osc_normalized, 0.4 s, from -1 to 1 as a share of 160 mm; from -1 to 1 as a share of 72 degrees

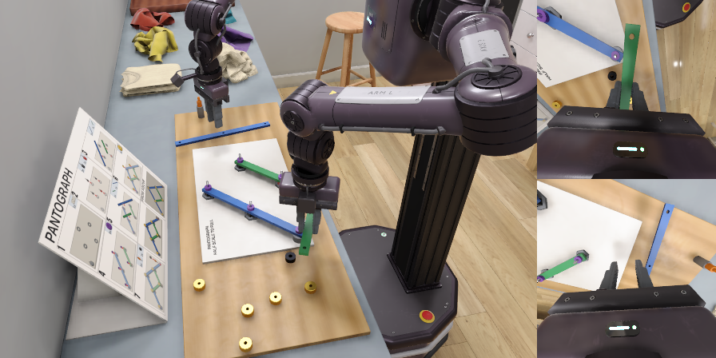R 518 -143 895, 0 0 -100, 40 -91 0, 31. L 365 301 887, -1 1 -100, -92 38 1, 18. Base. Camera 540 924 1541, -12 -77 -63, -98 18 -3

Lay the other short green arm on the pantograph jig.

[0.165, -0.363, -0.159, -0.003, -0.001, -0.170, 0.44, 0.180, -0.526, 0.001, -0.001, 0.000, -0.136, 1.00, 0.000, 0.000, 0.000]
